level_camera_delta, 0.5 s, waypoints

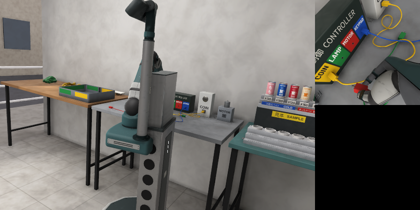R 78 417 1945, -33 54 78, 75 65 -13, 5, tips 16 32 124, 16 58 125, 7 45 63. Base. Camera 1293, 2 22 98, 100 -9 0

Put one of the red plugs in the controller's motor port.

R597514481497541519495t503526489i505474488m500500500 B500500500
